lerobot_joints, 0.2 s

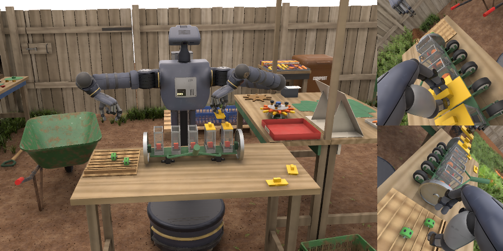R joints 88 82 -73 95 126 -93 -70, 422 -398 225, 0 0 -100, 3 100 0, 42, tips 15 18 124, 24 75 125, 6 75 125, -10 40 66, -21 39 60. L joints 88 53 -70 110 117 -78 -35, 436 137 245, -1 1 -100, 6 100 1, 9, tips 15 -34 125, 23 -59 125, 7 -58 126, -10 -42 56, -22 -41 51. Torso joints 649. Base. Camera 2091 -179 750, -94 9 -33, 10 99 -1
{"right_j1.pos": 87.6, "right_j2.pos": 82.0, "right_j3.pos": -73.4, "right_j4.pos": 94.5, "right_j5.pos": 126.4, "right_j6.pos": -92.9, "right_j7.pos": -70.1, "right_grip.pos": 43, "right_thumb_x.pos": 14.7, "right_thumb_y.pos": 18.3, "right_thumb_z.pos": 124.3, "right_index_x.pos": 23.7, "right_index_y.pos": 74.8, "right_index_z.pos": 125.2, "right_middle_x.pos": 6.3, "right_middle_y.pos": 75.1, "right_middle_z.pos": 125.2, "right_ring_x.pos": -10.2, "right_ring_y.pos": 40.1, "right_ring_z.pos": 65.9, "right_little_x.pos": -21.1, "right_little_y.pos": 38.9, "right_little_z.pos": 59.5, "left_j1.pos": 88.3, "left_j2.pos": 52.8, "left_j3.pos": -69.5, "left_j4.pos": 109.6, "left_j5.pos": 116.9, "left_j6.pos": -78.3, "left_j7.pos": -34.7, "left_grip.pos": 9, "left_thumb_x.pos": 15.4, "left_thumb_y.pos": -34.4, "left_thumb_z.pos": 124.5, "left_index_x.pos": 23.4, "left_index_y.pos": -58.7, "left_index_z.pos": 125.3, "left_middle_x.pos": 7.1, "left_middle_y.pos": -58.0, "left_middle_z.pos": 125.9, "left_ring_x.pos": -10.2, "left_ring_y.pos": -41.9, "left_ring_z.pos": 55.9, "left_little_x.pos": -21.6, "left_little_y.pos": -41.2, "left_little_z.pos": 51.0, "t1.pos": 648.7, "forward.pos": 0.0, "left.pos": 0.0, "turn_left.pos": 0.0}

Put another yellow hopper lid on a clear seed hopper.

{"right_j1.pos": 87.7, "right_j2.pos": 82.0, "right_j3.pos": -73.3, "right_j4.pos": 94.5, "right_j5.pos": 126.5, "right_j6.pos": -93.0, "right_j7.pos": -70.0, "right_grip.pos": 43, "right_thumb_x.pos": 14.8, "right_thumb_y.pos": 17.6, "right_thumb_z.pos": 124.3, "right_index_x.pos": 23.7, "right_index_y.pos": 74.7, "right_index_z.pos": 125.1, "right_middle_x.pos": 6.3, "right_middle_y.pos": 74.9, "right_middle_z.pos": 125.1, "right_ring_x.pos": -10.3, "right_ring_y.pos": 40.0, "right_ring_z.pos": 65.9, "right_little_x.pos": -21.4, "right_little_y.pos": 39.1, "right_little_z.pos": 58.8, "left_j1.pos": 89.4, "left_j2.pos": 44.6, "left_j3.pos": -71.2, "left_j4.pos": 107.2, "left_j5.pos": 113.0, "left_j6.pos": -75.2, "left_j7.pos": -29.1, "left_grip.pos": 0, "left_thumb_x.pos": 16.9, "left_thumb_y.pos": -51.4, "left_thumb_z.pos": 118.7, "left_index_x.pos": 22.9, "left_index_y.pos": -51.3, "left_index_z.pos": 122.7, "left_middle_x.pos": 6.1, "left_middle_y.pos": -49.0, "left_middle_z.pos": 122.0, "left_ring_x.pos": -10.5, "left_ring_y.pos": -42.2, "left_ring_z.pos": 55.8, "left_little_x.pos": -21.2, "left_little_y.pos": -41.2, "left_little_z.pos": 50.9, "t1.pos": 647.5, "forward.pos": 0.0, "left.pos": 0.0, "turn_left.pos": 0.0}
